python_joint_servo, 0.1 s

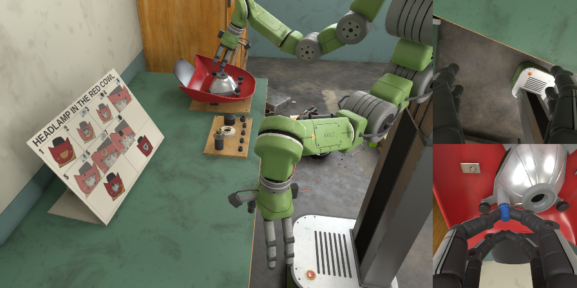R joints 24 15 25 76 156 117 27, 616 -366 116, 42 9 -90, -8 99 6, 6, tips 18 -10 145, 18 12 146, -18 5 145, -18 -4 145. L joints 48 -17 79 48 57 -144 120, 362 506 126, 0 0 -100, 36 -93 0, 126, tips 18 74 147, 18 -74 147, -18 -74 147, -18 74 147. Torso joints 785. Base. Camera 386 979 730, 14 -78 -61, -99 -17 -2
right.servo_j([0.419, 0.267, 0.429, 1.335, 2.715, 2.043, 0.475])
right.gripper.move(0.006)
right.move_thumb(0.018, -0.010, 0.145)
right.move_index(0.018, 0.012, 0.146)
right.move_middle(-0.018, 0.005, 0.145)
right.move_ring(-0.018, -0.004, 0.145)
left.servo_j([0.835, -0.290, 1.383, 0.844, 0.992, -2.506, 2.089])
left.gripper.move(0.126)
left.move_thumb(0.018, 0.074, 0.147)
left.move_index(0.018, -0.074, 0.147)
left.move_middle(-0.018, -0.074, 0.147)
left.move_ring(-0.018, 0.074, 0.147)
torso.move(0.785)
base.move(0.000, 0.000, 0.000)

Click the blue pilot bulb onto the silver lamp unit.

right.servo_j([0.417, 0.269, 0.412, 1.327, 2.731, 2.009, 0.489])
right.gripper.move(0.000)
right.move_thumb(0.018, 0.026, 0.119)
right.move_index(0.018, -0.041, 0.098)
right.move_middle(-0.018, -0.042, 0.099)
right.move_ring(-0.018, 0.043, 0.099)
left.servo_j([0.833, -0.288, 1.382, 0.842, 0.990, -2.506, 2.091])
